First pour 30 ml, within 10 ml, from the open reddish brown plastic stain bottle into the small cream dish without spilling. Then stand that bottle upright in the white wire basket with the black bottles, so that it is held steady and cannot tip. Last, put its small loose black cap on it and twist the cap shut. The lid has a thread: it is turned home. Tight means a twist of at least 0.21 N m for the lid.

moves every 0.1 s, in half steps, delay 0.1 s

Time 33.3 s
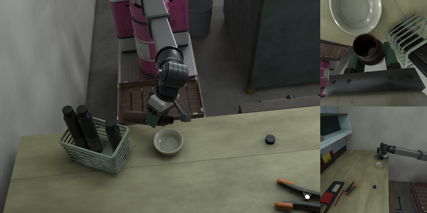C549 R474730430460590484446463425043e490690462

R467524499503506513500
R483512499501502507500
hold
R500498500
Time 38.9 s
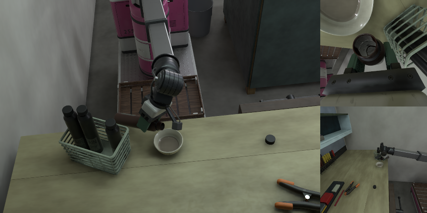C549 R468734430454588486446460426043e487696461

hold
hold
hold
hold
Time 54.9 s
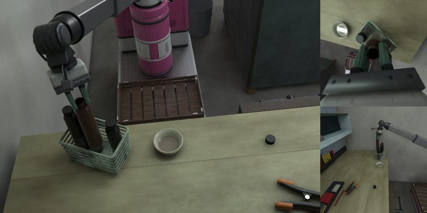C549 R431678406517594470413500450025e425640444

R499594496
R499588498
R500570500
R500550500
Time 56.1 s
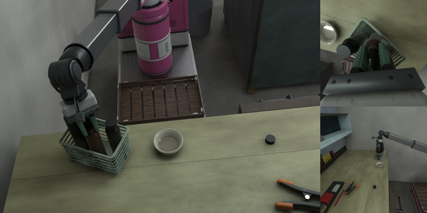C549 R430706406517594470413500450025e425668444

R500498500
hold
hold
hold
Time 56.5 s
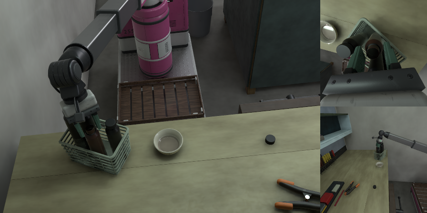C549 R430706406517594470413500450043e424668444

hold
hold
hold
R500494500
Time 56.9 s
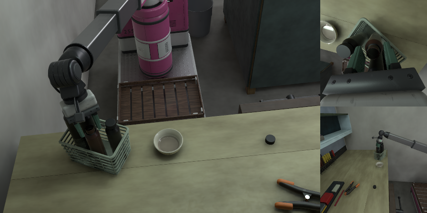C549 R430706406517594470413500450043e424668444

R497478505
R493458514
R491442521497500503500
R498436525491498508500
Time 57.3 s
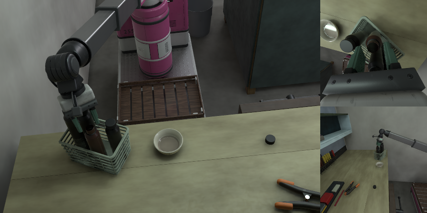C549 R429700407517594470413500450043e424664445

R534458526481484521500
R575486522474464531500
R608512515476450534500
R618528508482442534500
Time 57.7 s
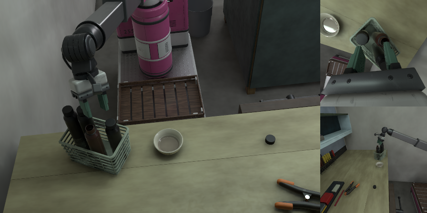C549 R440693413508591458426478437043e434657455

R623536504485438534500
R624536506485438534500
R626536505485440534500
R624536506486440533500
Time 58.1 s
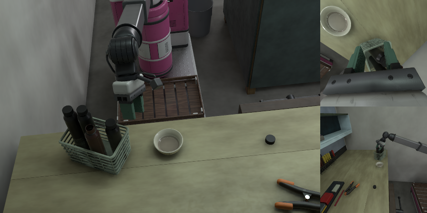C549 R467701414505587451470454416043e460666461

R624536506488438532500
R624536506488436532500
R624536506492434531500
R623536507499434530500
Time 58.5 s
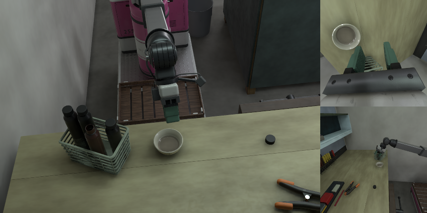C549 R495709415508584446523446419043e484675465

R621534509506434529500
R620532510512436529500
R615530511516436528500
R613532511518434527500
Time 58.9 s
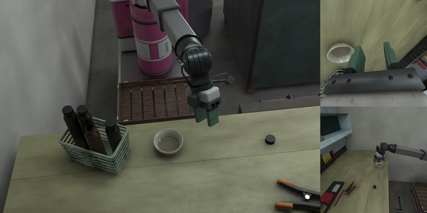C549 R521717417513589457569461439043e506680463

R613534511518434527500
R614534512518436527500
R614538512519436525500
R613546511522438523500
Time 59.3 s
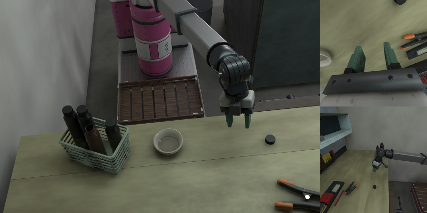C549 R547725420510597476596484477043e530684456

R601550510524446519500
R584546509523456514500
R562534507518468511500
R541524504514480507500
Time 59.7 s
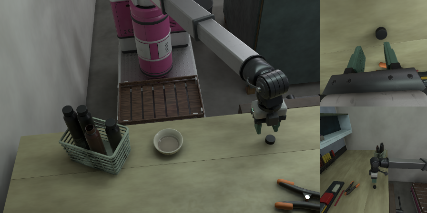C549 R567736422502600495599498514043e554691448

R520512504508490503500
hold
R497496500
hold
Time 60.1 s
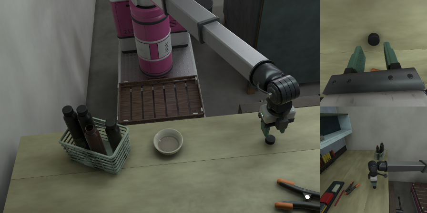C549 R572739423500600500598500520043e561695445

hold
hold
hold
R494496500
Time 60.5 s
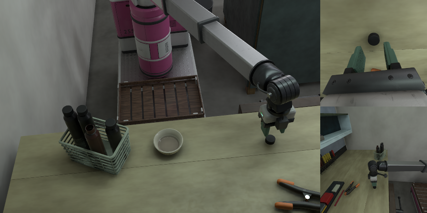C549 R571738423500600500598500520043e561694445

hold
hold
hold
R499518498
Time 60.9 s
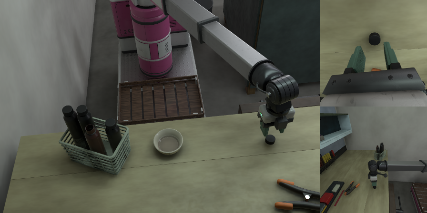C549 R571738423500600500598500520043e560694445

R500538497
R500548497
R499550496
R499542496
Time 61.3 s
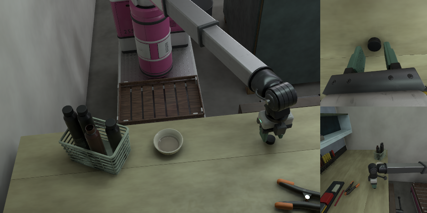C549 R571747422500600500598500520043e561701445

R499530498
R500514500
hold
R499498498
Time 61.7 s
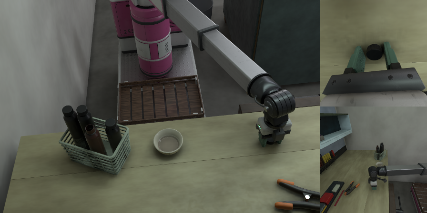C549 R571752422500600500598500520043e561707445

hold
hold
hold
R498498501
